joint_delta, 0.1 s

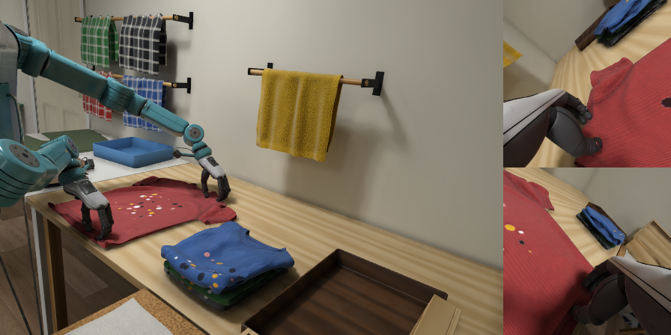R joints 53 -7 -100 90 19 -112 130, 334 55 16, 0 1 -100, 84 -54 0, 38, tips 15 20 124, 21 72 125, 4 74 125. L joints 68 36 -84 38 115 -36 -51, 625 341 16, 0 0 -100, -84 54 0, 37, tips 15 -21 124, 21 -73 125, 4 -74 125. Torso joints 315. Base. Camera 641 -785 462, 9 95 -28, 99 -7 8

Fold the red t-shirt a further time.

R499500498497499502500477t502517497i500490498m500494499 L499498500497500499498478t501485497i500510498m500506499 B500500500
